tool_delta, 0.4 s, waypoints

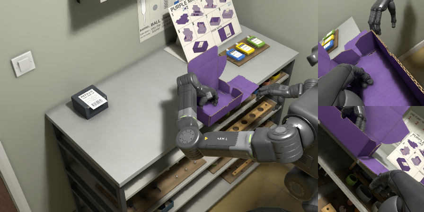R 458 1299 1387, -35 92 18, -82 -40 41, 72, tips 15 3 124, 21 90 125, 4 91 125, -13 92 122, -27 92 108. L 182 1260 1326, 5 100 -4, -74 1 -67, 73, tips 15 -1 124, 21 -88 126, 4 -89 124, -12 -90 121, -27 -90 109. Base. Camera 2177, -2 68 73, 100 3 0

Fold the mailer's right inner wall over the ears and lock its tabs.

R497500565493496510501t500500500i500500500m500500500r500500500l500501500 L502503516500502500485t500493501i500500500m500501501r500500500l500498499 B500500500
